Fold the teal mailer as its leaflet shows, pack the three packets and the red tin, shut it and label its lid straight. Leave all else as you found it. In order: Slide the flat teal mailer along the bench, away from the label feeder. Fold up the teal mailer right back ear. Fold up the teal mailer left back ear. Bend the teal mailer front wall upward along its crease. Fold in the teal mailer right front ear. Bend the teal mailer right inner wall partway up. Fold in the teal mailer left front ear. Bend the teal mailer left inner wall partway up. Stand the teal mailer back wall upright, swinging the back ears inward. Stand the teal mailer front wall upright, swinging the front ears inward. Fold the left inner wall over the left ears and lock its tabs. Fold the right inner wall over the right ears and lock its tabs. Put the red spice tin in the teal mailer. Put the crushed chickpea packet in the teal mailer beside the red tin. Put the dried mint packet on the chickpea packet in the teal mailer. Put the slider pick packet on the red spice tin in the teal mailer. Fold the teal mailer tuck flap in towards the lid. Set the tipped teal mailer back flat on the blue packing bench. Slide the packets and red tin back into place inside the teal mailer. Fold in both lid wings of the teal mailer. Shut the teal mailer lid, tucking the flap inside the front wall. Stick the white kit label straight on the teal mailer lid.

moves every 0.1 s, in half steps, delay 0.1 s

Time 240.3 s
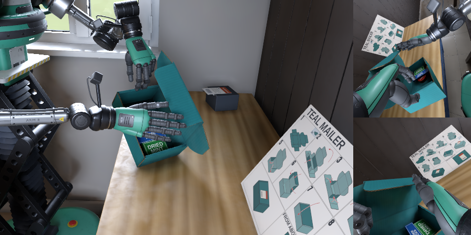C525 R491598465547527584587497451029t555604574i527644597m505653602r482646597l460623585e368576409 L473586493490597520441478578037t515479624i524427625m506427625r490460566l479461559e438567575

L500502500
Rm497498502 L499516502
L498528506
L495534511
L491532516
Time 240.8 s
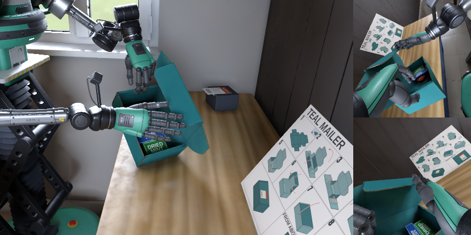C525 R491598465547527584587497451029t555604574i527644597m505653602r482646597l460623585e368576409 L473590494490597520441478578037t515479624i524427625m506427625r490460566l479461559e437568576

L488530519
L488526519
L492516512
hold
L500500500
